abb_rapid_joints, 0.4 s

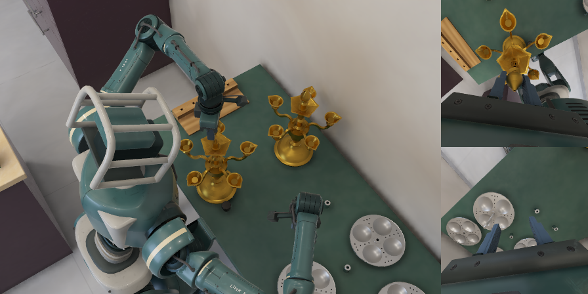R joints 128 72 -122 121 -78 89 68, 368 -322 981, -1 0 -100, 40 92 -1, 59. L joints 115 24 -79 111 119 -100 -130, 317 42 1116, 0 -1 -100, -67 -74 1, 32. Torso joints 359. Base. Camera -124 -665 2403, 29 43 -86, 83 -56 0
T_ROB_R: MoveAbsJ [127.7,72.3,-121.9,120.6,-78.4,88.8,68.5], vmax, fine, tool0;
T_ROB_R: g_MoveTo 59.0;
T_ROB_L: MoveAbsJ [114.7,24.0,-78.6,111.5,119.3,-100.0,-129.6], vmax, fine, tool0;
T_ROB_L: g_MoveTo 32.2;
Set_torso [359.3];
Set_base [0.0,0.0,0.0];

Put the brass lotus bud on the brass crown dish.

T_ROB_L: MoveAbsJ [113.6,23.2,-79.6,111.1,117.0,-99.2,-130.0], vmax, fine, tool0;
T_ROB_L: g_MoveTo 27.3;
Set_base [-0.1,0.0,0.0];
